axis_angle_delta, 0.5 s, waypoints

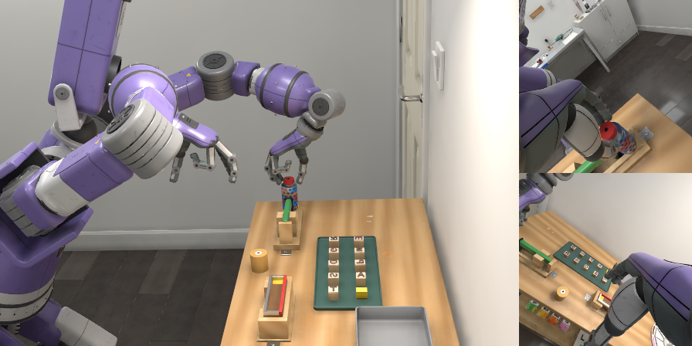R 355 -16 255, 0 0 -100, 100 0 0, 96, tips 15 -12 123, 24 105 124, 6 106 125, -10 40 66. L 504 289 109, 0 0 -100, 98 -20 0, 34, tips 15 -22 124, 24 -71 125, 7 -71 125, -10 -40 66. Base. Camera 614 -1277 796, -11 91 -39, 99 8 -8

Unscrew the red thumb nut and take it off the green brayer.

right position: 0.0 0.0 0.0; thumb: 0.0 0.0 0.0; index: 0.0 0.0 0.0; middle: -0.1 0.0 0.0; ring: 0.0 0.0 0.0
left gripper: 2.4; thumb: 0.0 -0.5 0.0; index: 0.0 0.5 0.0; middle: 0.0 0.5 0.0; ring: 0.0 0.0 0.0
base: 0.0 0.0 0.0
